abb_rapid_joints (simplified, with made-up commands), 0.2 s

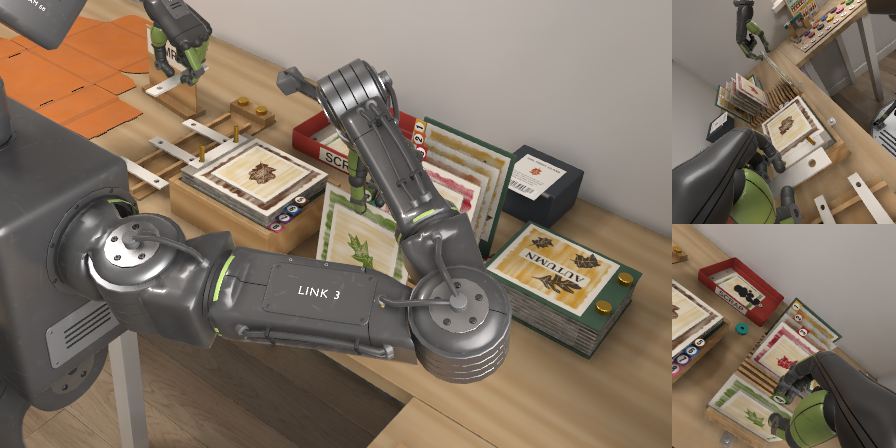R joints 107 72 -81 131 82 -88 59, 391 -262 978, -7 1 -100, 100 -1 -7, 18, tips 15 31 124, 23 65 125, 7 63 125, -10 40 65, -21 39 59. L joints 109 49 -99 92 131 -71 -52, 467 160 965, 1 -1 -100, 1 100 -1, 9, tips 18 -30 107, 18 -62 108, 7 -45 63, -10 -43 56, -22 -42 51. Torso joints 301. Base. Camera -381 -716 1632, 66 43 -62, 59 -80 7
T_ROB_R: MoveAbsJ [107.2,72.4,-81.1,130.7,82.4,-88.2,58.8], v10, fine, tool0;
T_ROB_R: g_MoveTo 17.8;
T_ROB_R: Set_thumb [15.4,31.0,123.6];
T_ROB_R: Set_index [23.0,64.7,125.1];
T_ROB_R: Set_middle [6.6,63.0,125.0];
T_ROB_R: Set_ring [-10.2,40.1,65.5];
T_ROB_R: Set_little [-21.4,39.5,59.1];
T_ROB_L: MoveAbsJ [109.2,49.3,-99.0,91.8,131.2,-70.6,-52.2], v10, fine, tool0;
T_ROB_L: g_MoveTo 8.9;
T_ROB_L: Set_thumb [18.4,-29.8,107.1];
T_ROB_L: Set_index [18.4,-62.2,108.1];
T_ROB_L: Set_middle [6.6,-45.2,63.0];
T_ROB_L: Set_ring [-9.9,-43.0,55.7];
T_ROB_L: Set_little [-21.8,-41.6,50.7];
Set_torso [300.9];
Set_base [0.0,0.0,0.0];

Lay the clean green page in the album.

T_ROB_R: MoveAbsJ [105.3,72.9,-82.1,131.5,80.3,-86.7,59.2], v80, fine, tool0;
T_ROB_R: g_MoveTo 12.6;
T_ROB_R: Set_thumb [15.1,32.5,123.0];
T_ROB_R: Set_index [23.2,63.6,125.1];
T_ROB_R: Set_middle [6.5,61.8,124.9];
T_ROB_R: Set_ring [-10.3,40.2,65.5];
T_ROB_R: Set_little [-20.9,39.5,59.5];
T_ROB_L: g_MoveTo 0.0;
T_ROB_L: Set_thumb [18.7,-35.9,104.0];
T_ROB_L: Set_index [19.4,-55.3,104.9];
T_ROB_L: Set_middle [6.6,-44.9,62.8];
T_ROB_L: Set_ring [-10.3,-42.4,56.0];
T_ROB_L: Set_little [-21.4,-41.6,50.7];
Set_base [0.2,0.0,0.0];
